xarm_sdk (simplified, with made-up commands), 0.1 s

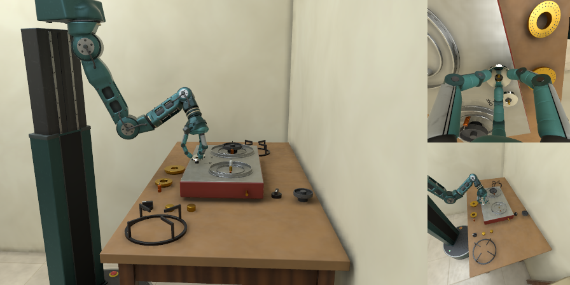R 437 191 112, 0 0 -100, -91 42 0, 33, tips 0 -24 151, 22 13 152, -22 13 152. Base. Camera 1165 -1065 527, -45 86 -24, 89 46 -1
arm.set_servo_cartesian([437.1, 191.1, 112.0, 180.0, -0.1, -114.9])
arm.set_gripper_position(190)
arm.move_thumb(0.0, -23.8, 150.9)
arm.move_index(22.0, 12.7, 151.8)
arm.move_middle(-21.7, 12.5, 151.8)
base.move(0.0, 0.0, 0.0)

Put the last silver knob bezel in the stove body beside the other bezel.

arm.set_servo_cartesian([437.1, 191.2, 105.9, 180.0, -0.1, -114.9])
arm.set_gripper_position(104)
arm.move_thumb(0.0, -15.4, 147.5)
arm.move_index(7.6, 4.3, 145.2)
arm.move_middle(-7.3, 4.1, 145.2)
